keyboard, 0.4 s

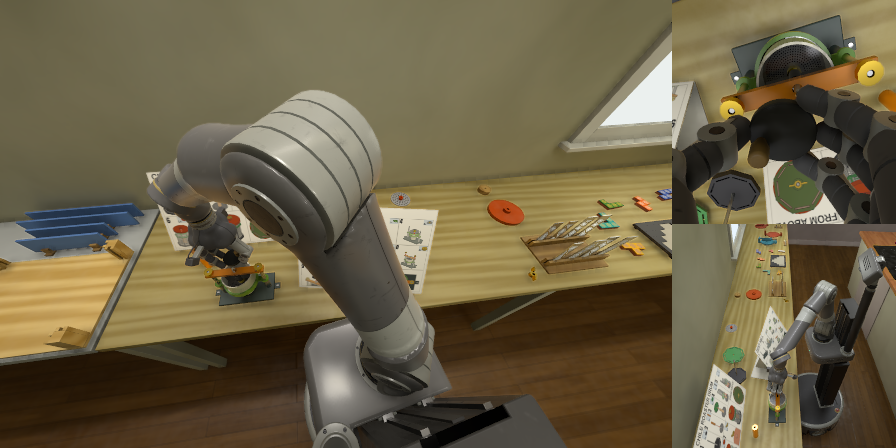R -315 589 345, 0 100 3, -98 -1 20, 50, tips 0 -38 175, 30 18 178, 0 35 178, -30 20 178. Base. Head -16 52. Camera 825, 0 78 62, 100 0 0

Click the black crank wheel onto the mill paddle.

> a17 f11 s9 e1 x15
